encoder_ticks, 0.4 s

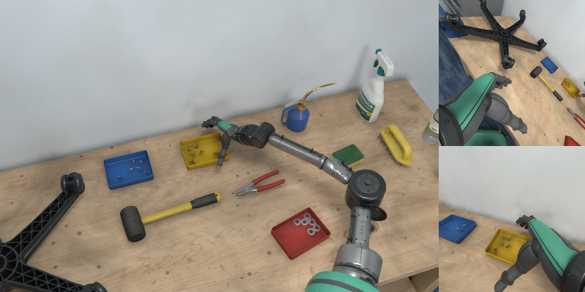R joints -36 96 41 80 92 -33 49, 602 -567 101, 43 36 -83, 73 -68 8, 96, tips 15 -30 112, 21 124 112, 4 125 113, -13 125 110, -29 121 89. L joints 79 46 -39 133 -106 88 -62, 424 20 248, 0 -81 -59, -90 -26 36, 96, tips 15 12 123, 21 -106 124, 4 -106 125, -13 -107 122, -28 -104 102. Torso joints 199. Camera 181 225 1294, 26 -54 -80, -89 -46 2
1633,3140,2519,2953,3092,1672,2605,96,15,-30,112,21,124,112,4,125,113,-13,125,110,-29,121,89,2945,2571,1602,3562,845,3046,1341,96,15,12,123,21,-106,124,4,-106,125,-13,-107,122,-28,-104,102,199

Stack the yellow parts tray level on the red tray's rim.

1457,3291,2551,2773,3315,1768,2496,96,15,-30,112,21,123,112,3,125,113,-13,125,109,-29,121,89,2948,2570,1605,3562,848,3049,1343,96,15,12,123,21,-106,124,4,-106,125,-13,-107,122,-28,-104,102,197
